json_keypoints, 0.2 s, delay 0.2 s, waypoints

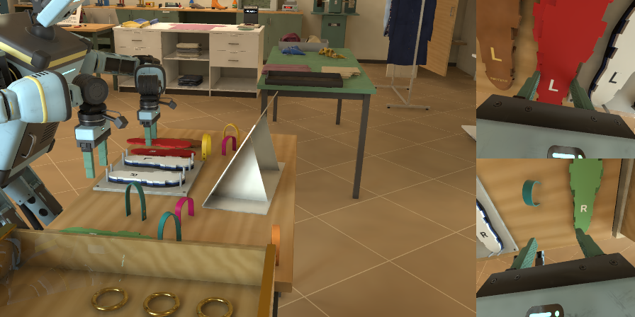R 402 -342 162, 0 1 -100, 1 -100 -1, 76. L 383 195 59, 1 0 -100, 0 -100 0, 59. Base. Camera 902 -1458 636, -11 93 -35, 99 12 2
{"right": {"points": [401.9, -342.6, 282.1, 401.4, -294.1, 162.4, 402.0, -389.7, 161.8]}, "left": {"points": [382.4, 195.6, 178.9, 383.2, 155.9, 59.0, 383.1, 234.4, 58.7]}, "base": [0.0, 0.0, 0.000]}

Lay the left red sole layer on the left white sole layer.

{"right": {"points": [402.5, -342.4, 282.4, 401.9, -293.5, 162.8, 401.4, -389.2, 162.0]}, "left": {"points": [363.5, 152.3, 206.9, 363.2, 118.4, 87.3, 362.6, 183.3, 86.5]}, "base": [0.5, 0.0, 0.000]}
